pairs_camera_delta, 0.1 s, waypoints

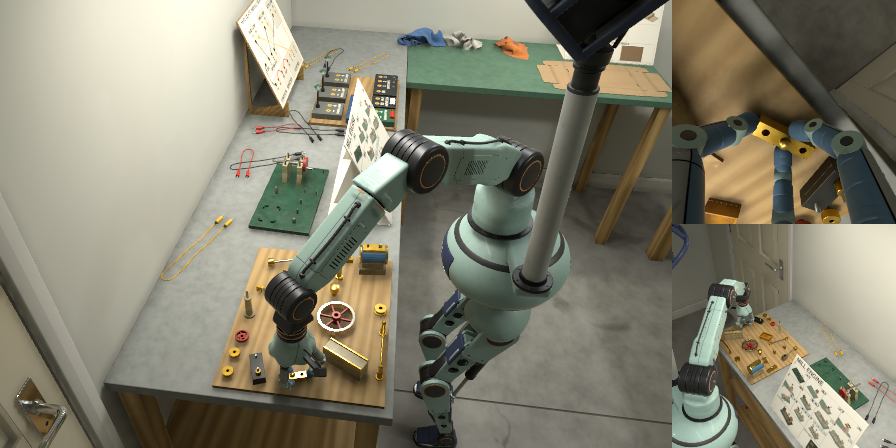R -92 325 1111, -4 76 65, -98 9 -16, 27, tips 0 -35 146, 13 6 146, -14 7 146. Base. Camera 1853, 3 -76 -65

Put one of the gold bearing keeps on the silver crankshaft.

position x=-1 y=-8 z=-1 rotation rx=-0.6 ry=+0.4 rz=+0.0 grip=-15 thumb thumb_x=+0 thumb_y=+8 thumb_z=-2 index index_x=-14 index_y=-7 index_z=-7 middle middle_x=+14 middle_y=-5 middle_z=-7 | base forward=+0 left=+0 turn_left=+0.0
